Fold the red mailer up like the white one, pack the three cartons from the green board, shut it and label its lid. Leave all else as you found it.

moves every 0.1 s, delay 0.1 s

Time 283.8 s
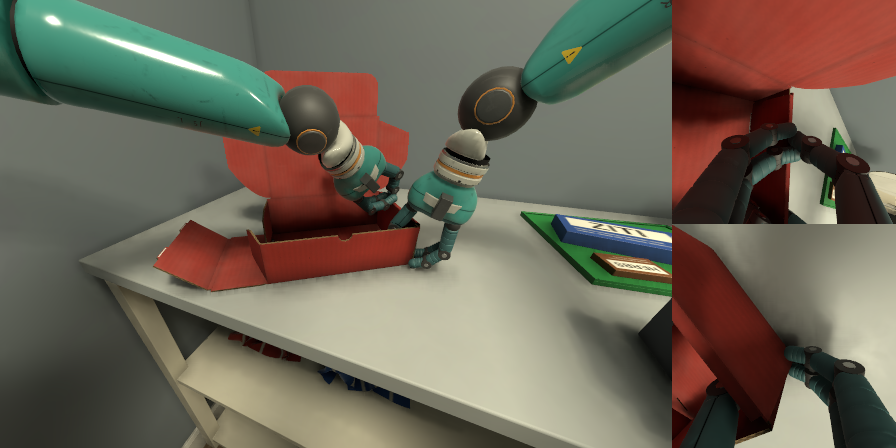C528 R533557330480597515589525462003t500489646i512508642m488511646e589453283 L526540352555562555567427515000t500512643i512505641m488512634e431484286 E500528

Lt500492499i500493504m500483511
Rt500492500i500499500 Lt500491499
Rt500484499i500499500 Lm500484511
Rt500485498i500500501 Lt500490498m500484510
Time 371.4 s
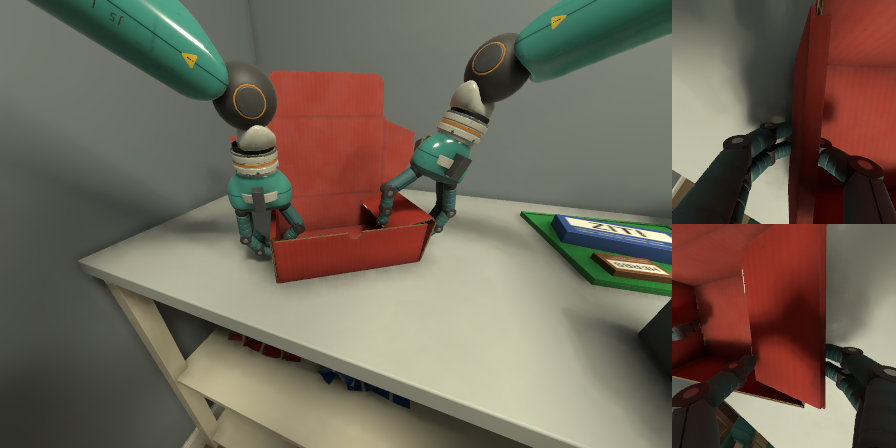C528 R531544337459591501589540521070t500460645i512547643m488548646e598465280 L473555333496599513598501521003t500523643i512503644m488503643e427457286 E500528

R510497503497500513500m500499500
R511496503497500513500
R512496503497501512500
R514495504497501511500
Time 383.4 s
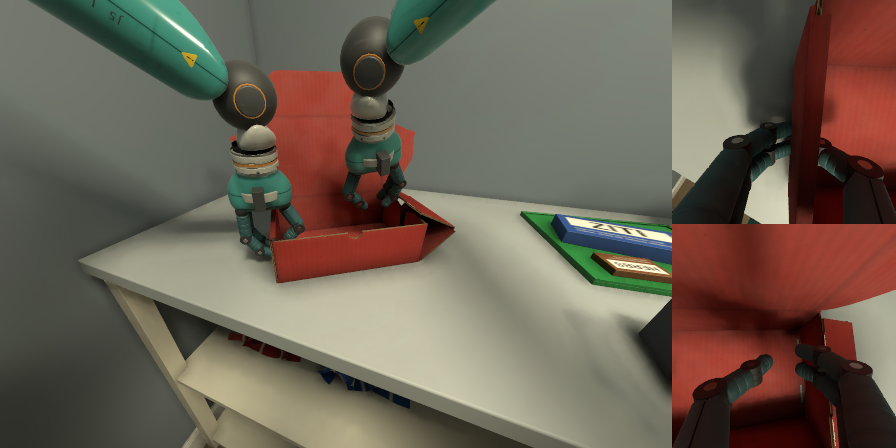C528 R521540352513589543594475522023t500479646i512520646m488520646e563449287 L473555333496599513598501521003t500523643i512503644m488503643e427457286 E500528

R514496504500500502500
R514497504499500502500
R514499504499500502500
R515501504499500502500
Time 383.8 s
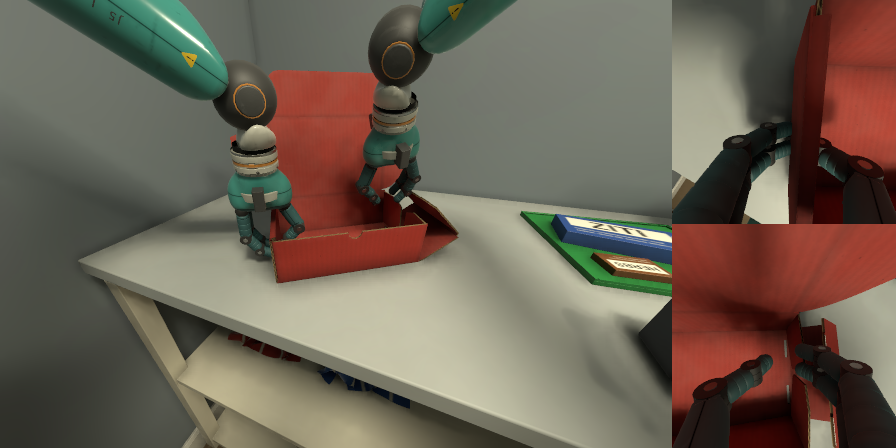C528 R527539354511590543595478522023t500479646i512520646m488520646e569448286 L473555333496599513598501521003t500523643i512503644m488503643e427457286 E500528

R515501504
R513501504500500502500
R508501503
Rm500501501
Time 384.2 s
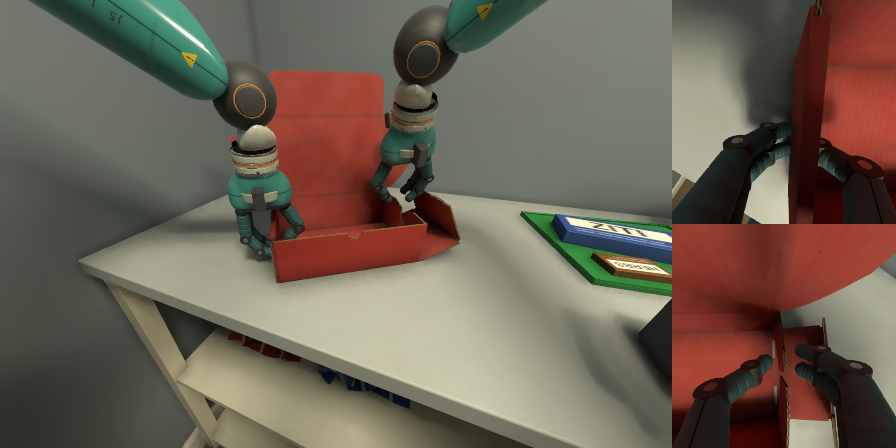C528 R533539355508590542596481522023t500479646i512520646m488520646e574448285 L473555333496599513598501521003t500523643i512503644m488503643e427457286 E500528

hold
hold
R500505501
R500509501
R500511501499500501500m500500499
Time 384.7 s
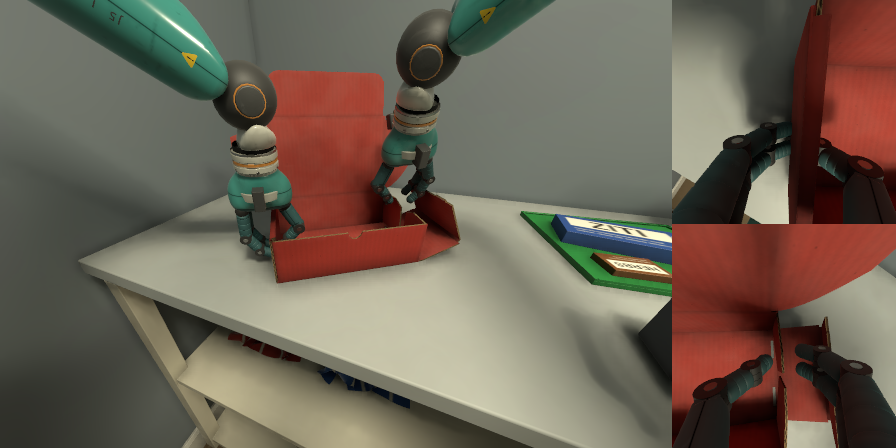C528 R533540355508590542596481522024t500479646i512520646m488520647e573449286 L473555333496599513598501521003t500523643i512503644m488503643e427457286 E500528

R499511501
R499511501
R499510501500500501500
hold
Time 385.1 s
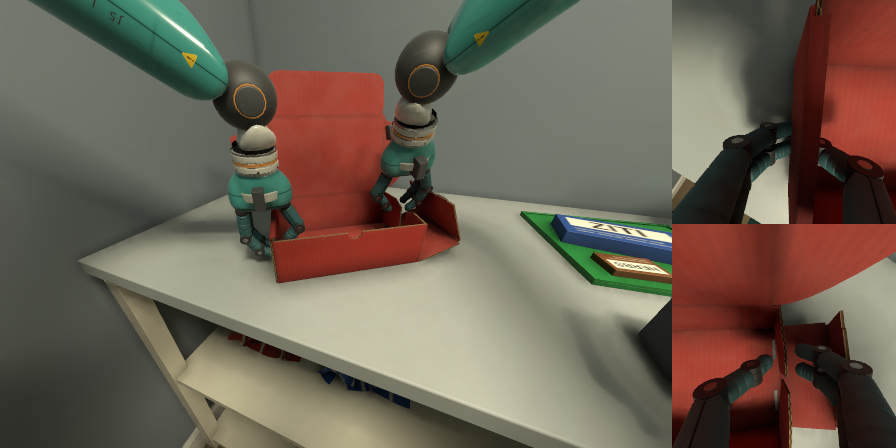C528 R532545355507591542596482522024t500479646i512520646m488520646e573452286 L473555333496599513598501521003t500523643i512503644m488503643e427457286 E500528

hold
R500501501
hold
Rt500505500i500496500m500497500
Rm500496500
Rt500506500i500495500
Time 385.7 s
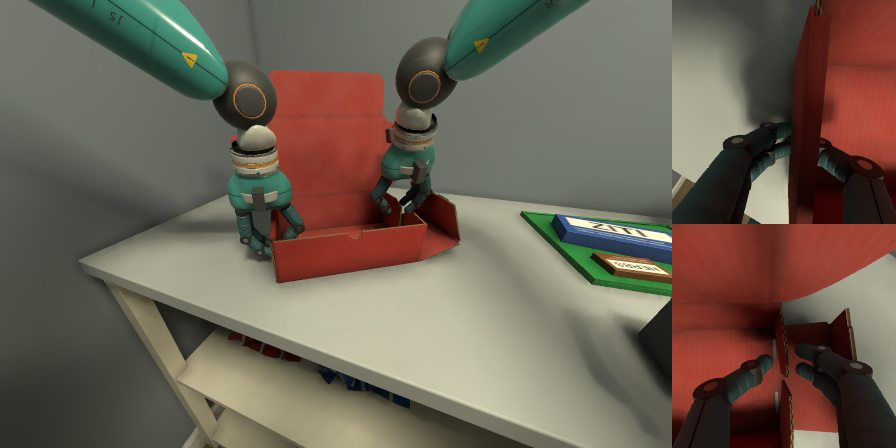C528 R532545355507591542596483522021t500481646i512519646m488519646e573452286 L473555333496599513598501521003t500523643i512503644m488503643e427457286 E500528

Rt500506500i500495500m500496500
Rt500506500i500495500m500496500
Rt500506500i500495500m500496500
Rt500506500i500495500m500496500
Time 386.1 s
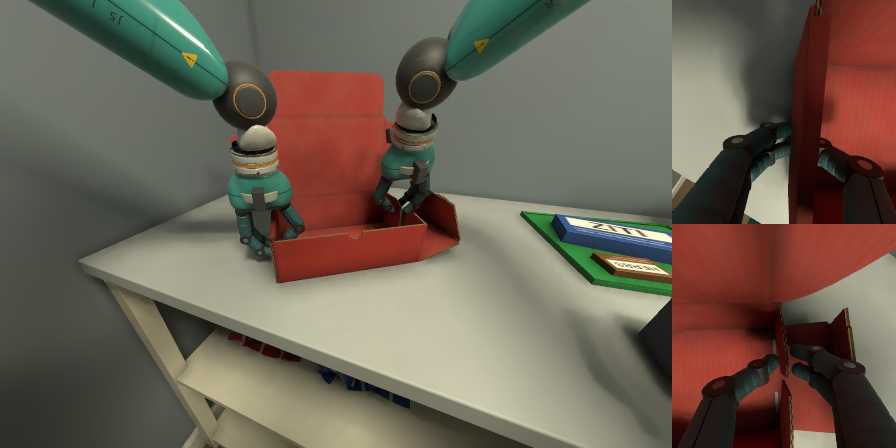C528 R532545355507591542596483522009t500488646i512513646m488514646e573452286 L473555333496599513598501521003t500523643i512503644m488503643e427457286 E500528

Rt500506500i500495500m500496500
Ri500495500m500496500
Rt500501500i500499500m500496501
Rt500502499i500498499m500499500
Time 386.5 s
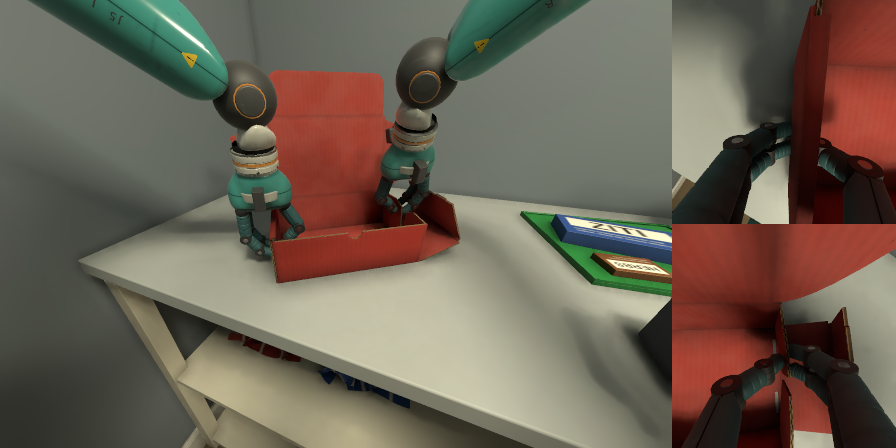C528 R532545355507591542596483522001t500493646i512510647m488511647e573452286 L473555333496599513598501521003t500523643i512503644m488503643e427457286 E500528

Rt500515493i500489495m500491496
Rt500526484i500480490m500482490
Rt500533477i500473485m500476486
Rm500476486
Rm500475486
R500501501
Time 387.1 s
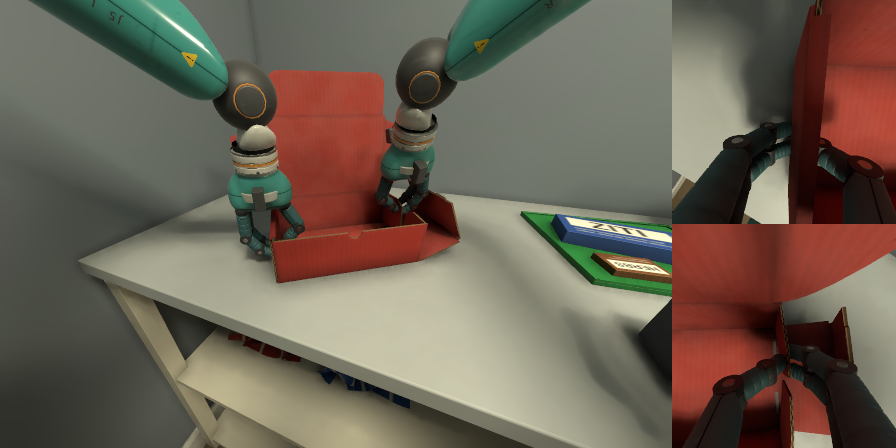C528 R532545355507591542596483522000t500495645i512509646m488509646e573452286 L473555333496599513598501521003t500523643i512503644m488503643e427457286 E500528

hold
R500501500
R500501500
hold
R500502501
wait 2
R500504500
R500507499
R501509498t500530479i500473485
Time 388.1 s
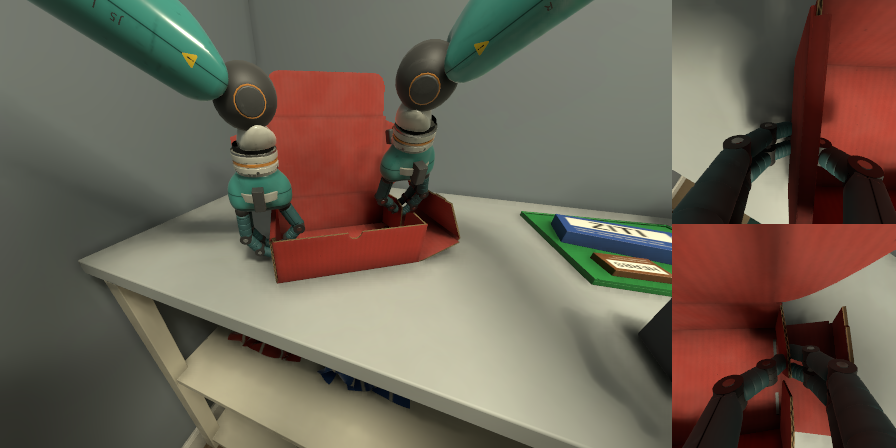C528 R532546355507590542596483522000t500496645i512509646m488509646e573452287 L473555333496599513598501521003t500523643i512503644m488503643e427457286 E500528

R501511498
R501512498
R500513499
R500511500
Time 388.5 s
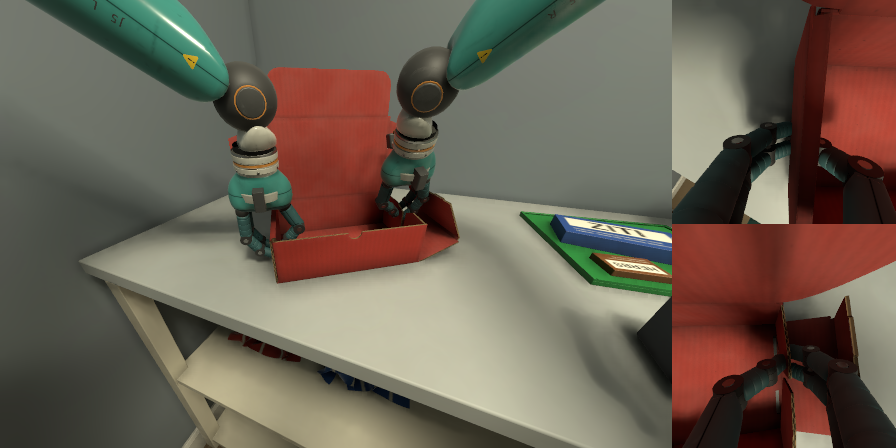C528 R532547354507590543596483522000t500496644i512509646m488509646e574453287 L473555333496599514598501521003t500523643i512503644m488503643e427457286 E500528

hold
hold
R501509500t500516491i500486494m500487494 L498511498
R501507500t500499500i500499500m500499500 L498512498
